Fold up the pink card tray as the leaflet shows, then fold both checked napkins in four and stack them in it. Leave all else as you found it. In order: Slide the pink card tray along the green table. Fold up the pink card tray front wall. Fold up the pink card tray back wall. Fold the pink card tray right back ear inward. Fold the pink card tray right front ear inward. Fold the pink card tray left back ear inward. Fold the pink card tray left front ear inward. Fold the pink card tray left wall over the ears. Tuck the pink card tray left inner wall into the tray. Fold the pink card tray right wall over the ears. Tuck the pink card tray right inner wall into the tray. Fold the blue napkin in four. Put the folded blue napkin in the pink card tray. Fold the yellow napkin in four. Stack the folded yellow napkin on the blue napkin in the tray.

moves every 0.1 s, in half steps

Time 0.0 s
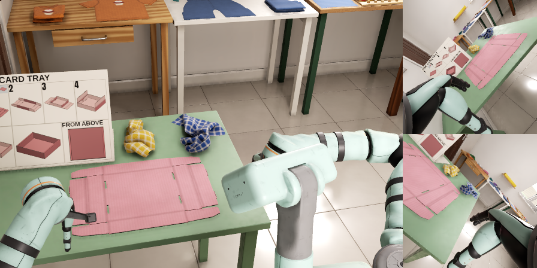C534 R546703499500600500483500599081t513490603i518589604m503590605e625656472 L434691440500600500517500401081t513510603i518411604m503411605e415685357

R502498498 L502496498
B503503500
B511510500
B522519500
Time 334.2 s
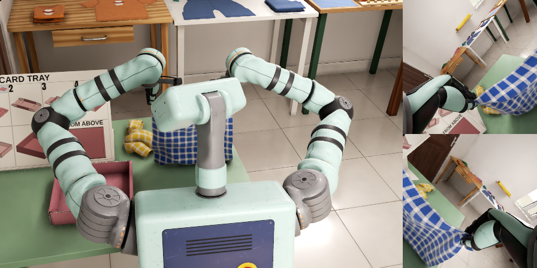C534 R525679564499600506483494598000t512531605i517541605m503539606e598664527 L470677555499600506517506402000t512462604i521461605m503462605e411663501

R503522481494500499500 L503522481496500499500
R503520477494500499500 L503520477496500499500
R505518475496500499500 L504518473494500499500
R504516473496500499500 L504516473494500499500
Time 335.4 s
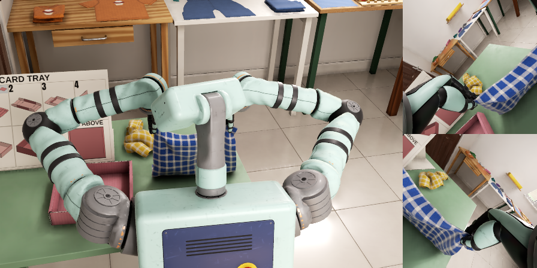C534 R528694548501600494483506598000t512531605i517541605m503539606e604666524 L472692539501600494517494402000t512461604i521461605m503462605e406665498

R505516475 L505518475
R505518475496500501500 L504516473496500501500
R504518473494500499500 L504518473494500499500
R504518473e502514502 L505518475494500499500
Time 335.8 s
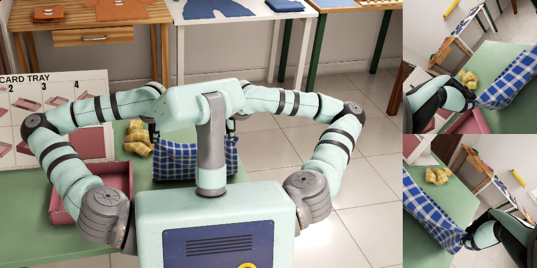C534 R529699543502600490483510598000t512531605i517541605m503539606e606666524 L473696533502600490517490402000t512461604i521461605m503462605e405665497

R503518475496500499500 L505518475
R505518475494500499500 L505518475496500499500
R505518475 L505518475494500499500
R505518475496500501500 L505518475
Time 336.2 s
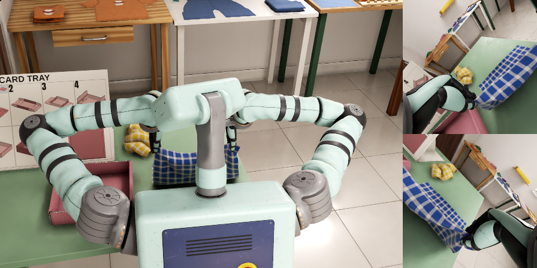C534 R530704538502599487483513598000t512531605i517541605m503539606e607668524 L474701528502599487517487402000t512461604i521461605m503462605e405666497

R505518475496500499500 L505518475496500499500
R504518473496500499500 L504518473496500499500
R504518473496500499500 L504518473496500501500
R503516477496500501500 L505516477496500501500e499514504
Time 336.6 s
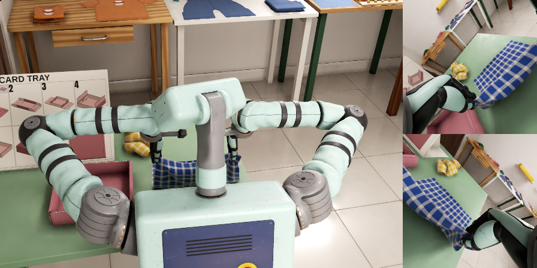C534 R531709532503599484483516597000t512531605i517541605m503539606e607669523 L475706522503599484517484403000t512461604i521461605m503462605e404667496

R502508486 L502508486e501516504
hold
hold
hold
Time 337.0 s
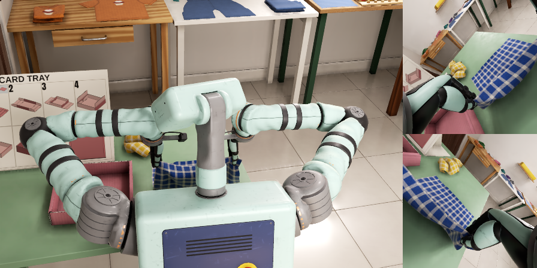C534 R531710530502599483483517597000t512531605i517541605m503539606e608670523 L475707521503599483517483403000t512461604i521461605m503462605e404668497

hold
hold
L502498498
hold
L502498498
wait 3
R497496510494500497500 L499498510494500499500
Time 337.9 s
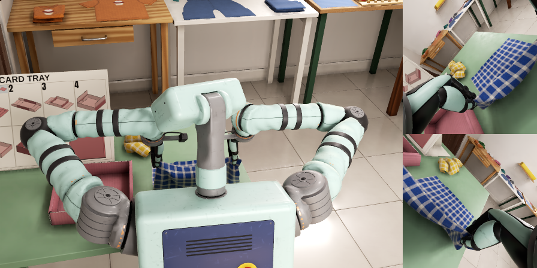C534 R531710531503598483483518597000t512531605i517541605m503539606e608670523 L476708521503598482517482403000t512461604i521461605m503462605e405668497

R497496523489500495500 L497498523490500497500
R496496527488500498500 L494500527489500495500t502488495
R495496525488500498500 L493500525490500497500
R497496523490500497500 L495500525488500498500
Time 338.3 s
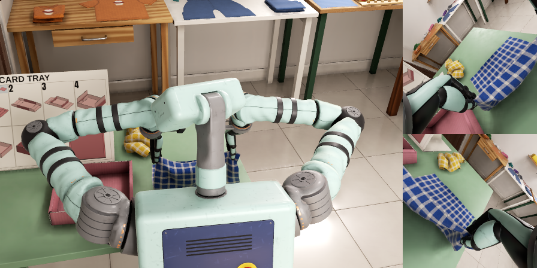C534 R530710536505596474484527595000t512531605i517541605m503539606e606671524 L475708527505597474516474405000t512461604i521461605m503462605e405671498

R497496525490500499500 L497500523490500497500
R497498525490500499500 L497502523490500497500
R497500525490500497500 L495504525490500497500
R497502523490500497500e483516510 L495504523490500497500
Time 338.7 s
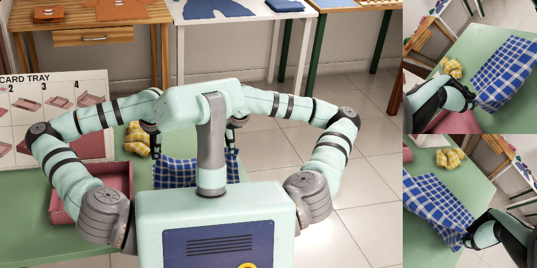C534 R529710542507593464484536592000t512531605i517542605m503539606e604672526 L474709533507593464516464408000t512461604i521461605m503462605e406673499

R497504523490500497500e483518510 L497506523488500498500
R497506525488500498500 L497508523488500500500
R497508525490500497500 L497510523490500499500
R497510523490500497500 L497512521490500497500
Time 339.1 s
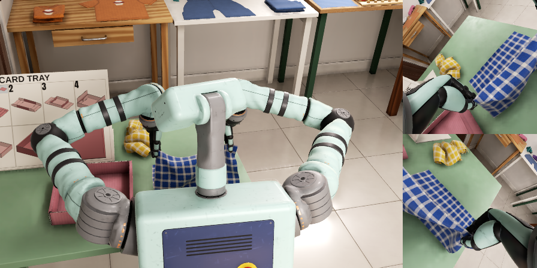C534 R529712548509589456485545588000t512531605i517542605m503539606e601674528 L473712538508589455515455412000t512461604i521461605m503462605e409675501

R497512521490500497500 L497512521490500497500
R497512521490500499500 L497512521490500497500e516524512
R497512519490500499500 L497512519492500497500
R499514518490500497500 L497514519492500499500
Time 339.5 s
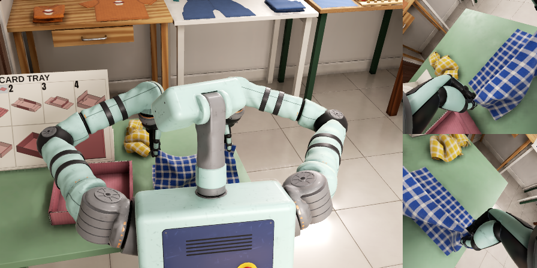C534 R528715552509585449485552584000t512531605i517542605m503539606e597677529 L473715542509585449514448416000t512461604i521461605m503462605e411679503

R499514518492500497500 L498516516490500499500
R496516517492500499500 L498516516490500499500
R496516517492500499500 L496516517492500497500
R498516516492500497500 L496516517492500497500
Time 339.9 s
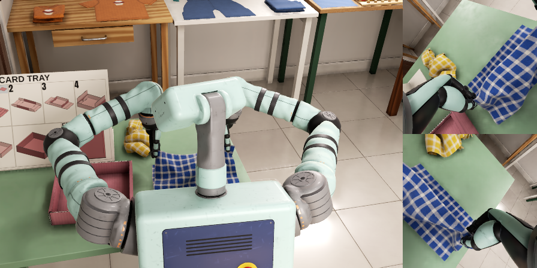C534 R528719557511580441486560579000t512531605i517542605m503539606e593679531 L472719547511580441513440421000t512461604i521461605m503462605e414682505

R498518516492500497500 L498518514492500499500
R498518514492500499500 L498518514492500499500
R498518514492500499500 L498518514494500499500
R498518514492500499500 L498518512494500499500
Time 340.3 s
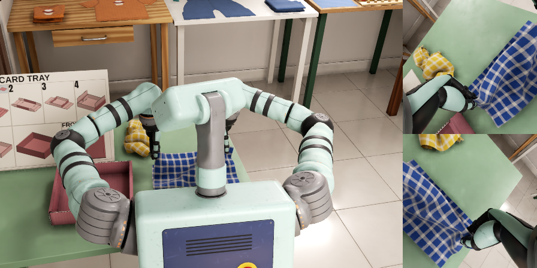C534 R527724561512575435487566574000t512531605i517542605m503539606e589682532 L472724551511576436513435425000t512461604i521461605m503462605e418685507

R498520512494500499500 L498520512494500499500
R498520512494500499500 L498520512492500499500
R497520510494500499500 L497520510492500499500
R499520508496500499500 L499522508496500499500
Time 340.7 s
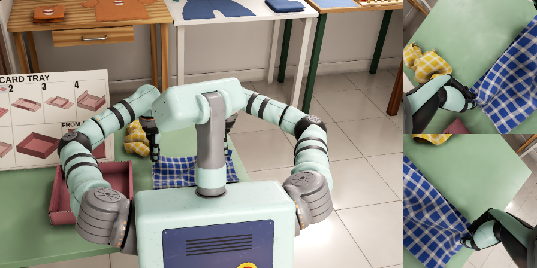C534 R527729564512572432488569571000t512531605i517542605m503539606e585685533 L471728554512572431512430429000t512461604i521461605m503462605e422687509

R499520506496500499500 L499522506498500498500
R499520504e482526500 L499520504
R500520502 L499520504
R502512500 L500512500
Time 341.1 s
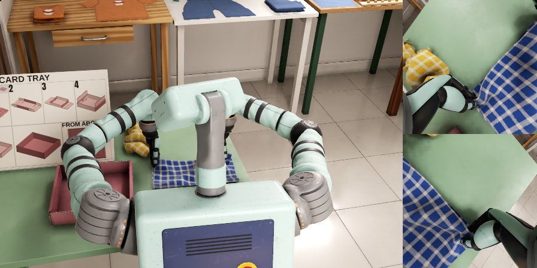C534 R527734565513570430488571569000t512531605i517542605m503539606e583689533 L471734555512571430511429430000t512461604i521461605m503462605e424691509

hold
R500496498
hold
hold
Rt502513495i500492496m500496497 Lt502491496i496508496m500502498
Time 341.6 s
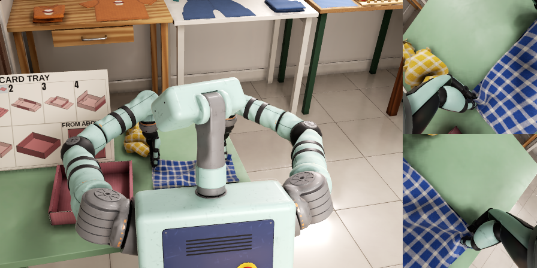C534 R527734566513570430488571569000t512531605i517542605m503539606e583690533 L471734555512571430511429430000t512461604i521461605m503462605e423691509

Rt501505498i501500499m500504499 L500496498t501500499i497501499m500495500
R500496498t501496499i501509500m500513500 Lt501510501i499490501m500486502
Rt500492500i500513500m501513500 Lt502514501i500486501m500489501
Rt500491501i500512500m500511500 Lt502515501i499484500m500489500
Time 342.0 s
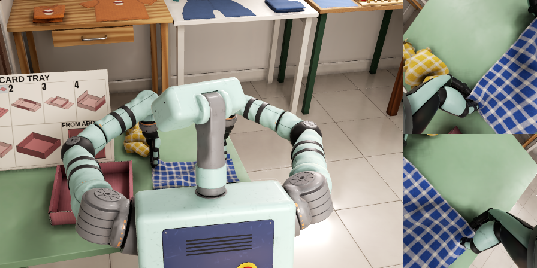C534 R527734566513570430488571569007t513529604i518549605m503549605e582690533 L471734555512571430511429430004t512468604i519453605m503451606e424691509

Rt500495501i500506500m500505500 Li498491500
Lt500503500i499498500
hold
R502496498m500502501 L500496498
R502494500 L500494500m501498501
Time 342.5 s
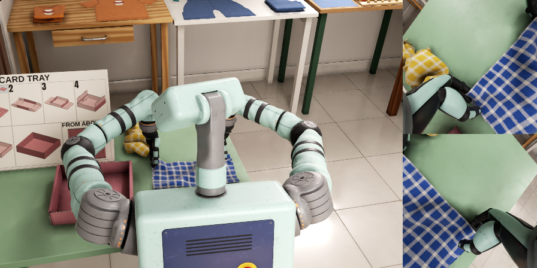C534 R527734566513570430488571569017t513524605i518555605m503553605e583689533 L471734555512571430511429430018t513476604i518445606m503447605e424691509

R501492504 L499492504
R501492508 L497490508m500500501
R500490514 L496488513e519504507
R499486520 L495488519m500501500
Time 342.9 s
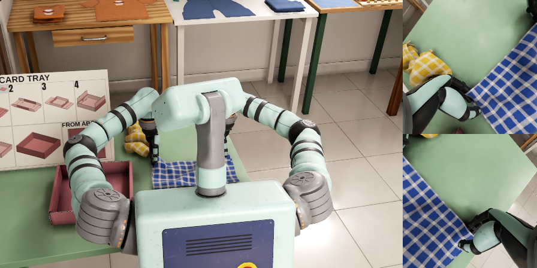C534 R527733568513570430488571569018t513524605i518555605m503555606e581689533 L470733558512571430511429430018t513476604i518446606m503446606e425691510

R497482523m500499500 L495484521
R497476521 L495476519
R498466516 L494466517
R502458512 L498458512
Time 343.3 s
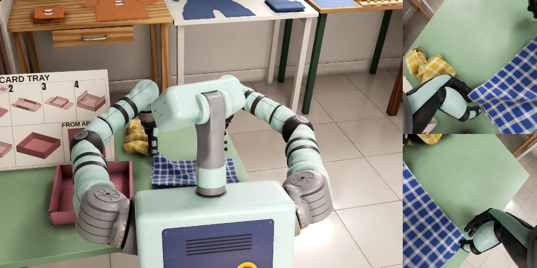C534 R526729573513570430488571569018t513524605i518555605m503554606e576685534 L469729562512571430511429430018t513476604i518446606m504446606e430687512

R501464506 L499462506
R500480500
hold
hold
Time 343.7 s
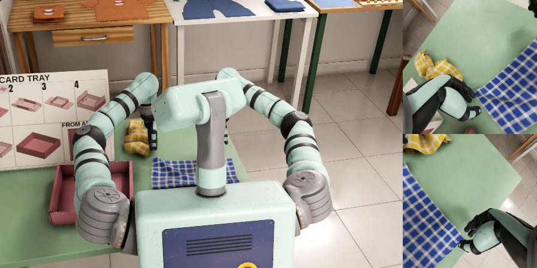C534 R526724575513570430488571569018t513524605i518555605m503554606e575683535 L469724564512571430511429430018t513476604i518446606m504446606e431685513

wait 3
R501496496 L499496496
L499496496
hold
L499496496
hold
Lt500502500i500497500m500497500
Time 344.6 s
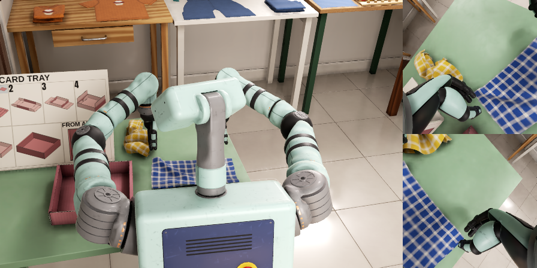C534 R526724575513570430488571569018t513524605i518555605m503554606e575682535 L469724564512571430511429430018t513476604i518446606m504446606e431684512

L503496492508512499500t500508500i500492500m500491500
L506494485516524498500t500513500i500487500m500486500
L508494483518528498500t500514500i500487500m500487500
L506496485518530498500t500509500
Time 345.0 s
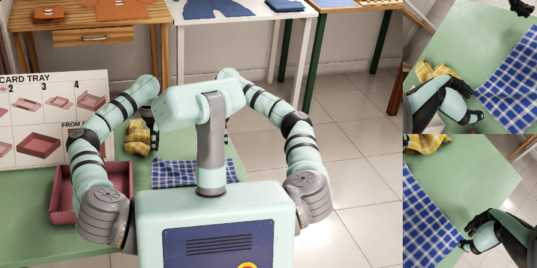C534 R526724575513570430488571569018t513524605i518555605m503554606e575682535 L469724562503577436500436423042t512487604i518434606m504433606e426687511

L506496485520530497500
L508496485518528496500
L508496483518530496500
L506496483518530498500e488532489
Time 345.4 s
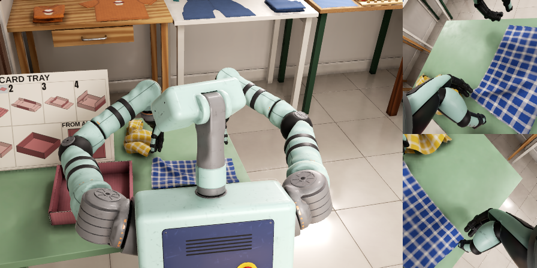C534 R526724575513570430488571569018t513524605i518555605m503554606e575682535 L471724560492586449479449417049t512492604i518430606m504430606e421691508

L506496485518528498500
L506496485518528498500
L506496483518528498500
L506496483518530496500
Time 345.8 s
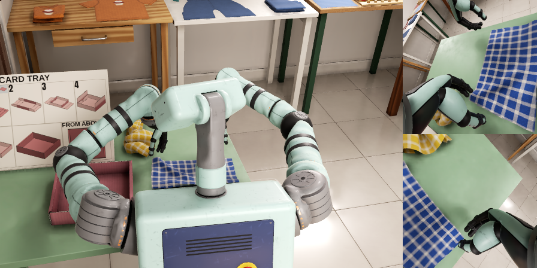C534 R526724575513570430488571569018t513524605i518555605m503554606e575683535 L471724558485592463462460417050t512492604i518430606m504430606e418697505

L506500485513532492500
L508502487509532491500
L510504486507532489500
L510504486507532489500
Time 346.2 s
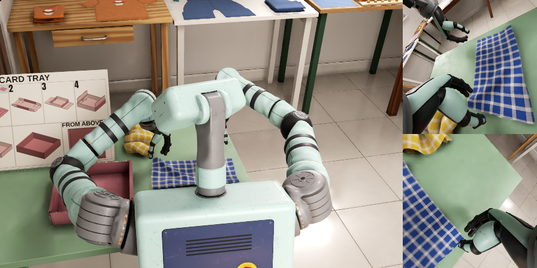C534 R526724575513570430488571569018t513524605i518555605m503554606e575683535 L473725555484596477437472427050t512492604i518430606m504430606e416704502

L508502487507532489500e507536491
L508502487507532489500
L508504487507532489500
R501496496 L510504486507532489500
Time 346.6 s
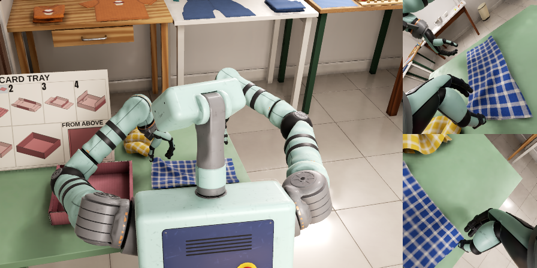C534 R526724575513570430488571569018t513524605i518555605m503554606e575683535 L475726553487598486419482444050t512492604i518430606m504430606e416711500

L508504485507532489500
L508502487509532489500
L508504487507534489500
L506506487507534491500
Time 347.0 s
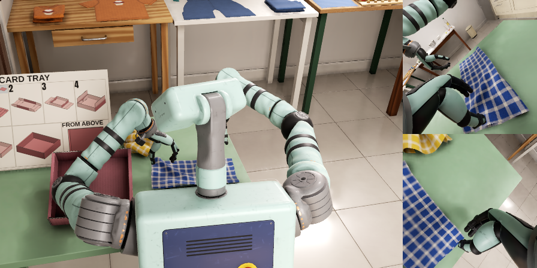C534 R527724574513571430488571570018t513524605i518555605m503554606e575683535 L477727550493600494408491463050t512492604i518430606m504430606e417716497

L507504489507532491500e515524494
L508504487507530489500
L510516486505524491500
L507528489503514494500
